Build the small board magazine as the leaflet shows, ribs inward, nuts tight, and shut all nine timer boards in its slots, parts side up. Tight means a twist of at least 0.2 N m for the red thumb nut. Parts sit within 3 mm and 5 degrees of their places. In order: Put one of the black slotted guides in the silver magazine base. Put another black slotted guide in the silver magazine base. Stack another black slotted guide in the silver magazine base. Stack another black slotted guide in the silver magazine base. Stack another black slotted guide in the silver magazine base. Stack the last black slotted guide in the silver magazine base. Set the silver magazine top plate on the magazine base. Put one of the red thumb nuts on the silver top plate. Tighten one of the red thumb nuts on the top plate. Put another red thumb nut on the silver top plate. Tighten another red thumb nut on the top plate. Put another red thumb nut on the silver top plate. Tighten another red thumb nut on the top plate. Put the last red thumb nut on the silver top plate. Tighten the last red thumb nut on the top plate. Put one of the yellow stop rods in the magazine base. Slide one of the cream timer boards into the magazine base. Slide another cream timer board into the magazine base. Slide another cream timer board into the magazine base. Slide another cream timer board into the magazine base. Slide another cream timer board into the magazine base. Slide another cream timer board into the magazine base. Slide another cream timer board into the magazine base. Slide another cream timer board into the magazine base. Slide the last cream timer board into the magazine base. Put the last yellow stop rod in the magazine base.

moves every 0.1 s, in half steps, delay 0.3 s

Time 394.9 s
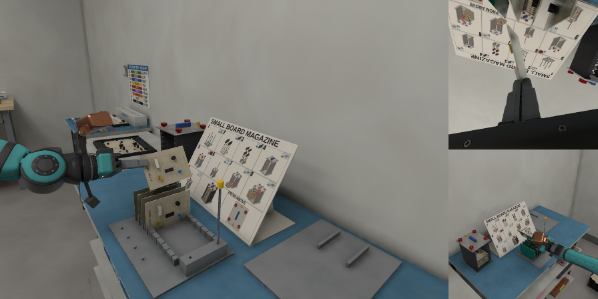C519 R447571419579510560445554563001

R437506594470500472500
R437506596470500472500
R434514604465500469500
R432524617461500465500
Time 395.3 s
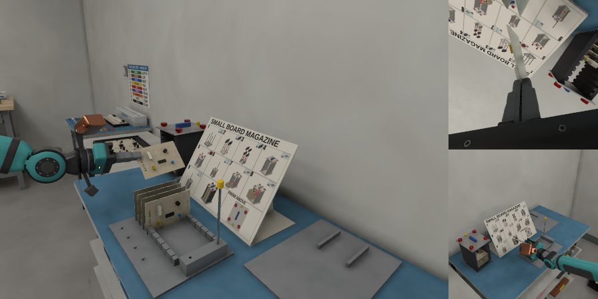C519 R437572434581508559455573552001

R433538625456502464500
R435552628456502462500
R443566623456502464500
R448574619457502466500
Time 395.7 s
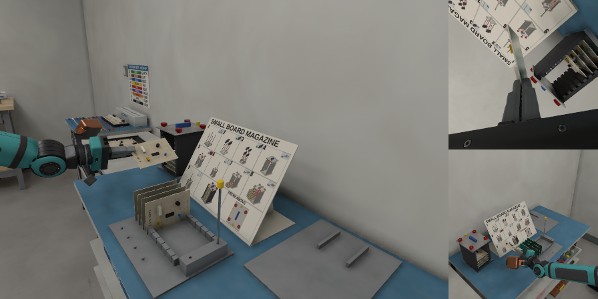C519 R427575452582504557470589536001

R458568603461502469500
R468558585470502474500
R482538561479502483500
R498522541
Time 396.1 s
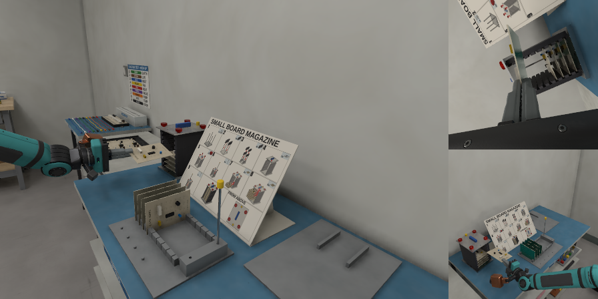C519 R418586473584502554490599512001

R505508521495500497500
R505502509
hold
hold
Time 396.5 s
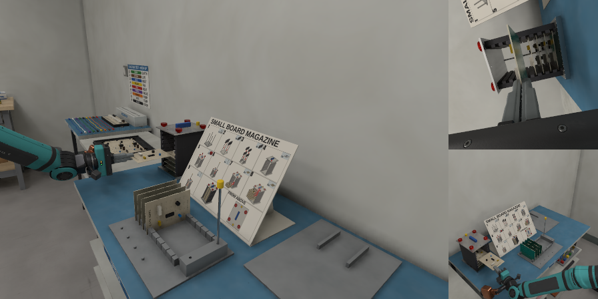C519 R415593483585500553500600500001

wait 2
R502496502
R505496505
R509496507
R509498507
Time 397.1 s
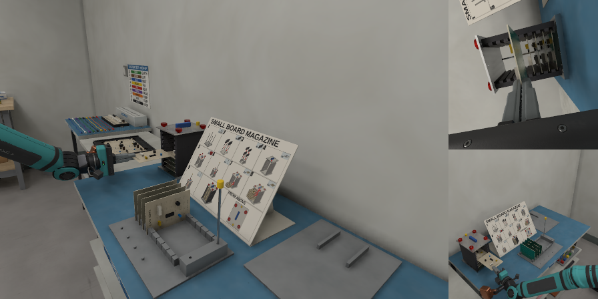C519 R416593484584500554500600500001

R509498507
R509498507
R509498507
R509498507
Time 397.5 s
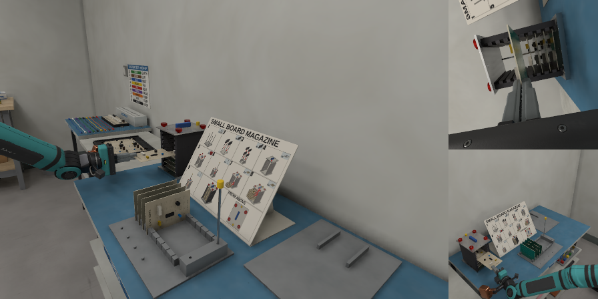C519 R417593485584500554500600500001

hold
hold
hold
R509496507
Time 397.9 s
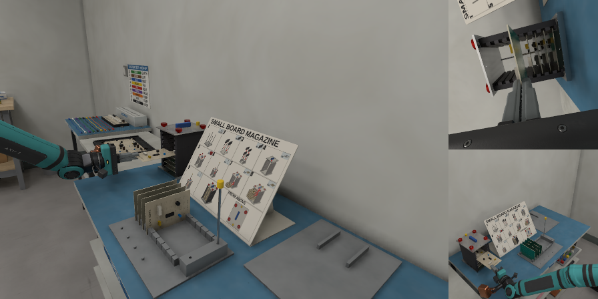C519 R419593487584500554500600500001

R523496519
R544496538
R560498554
R574498564
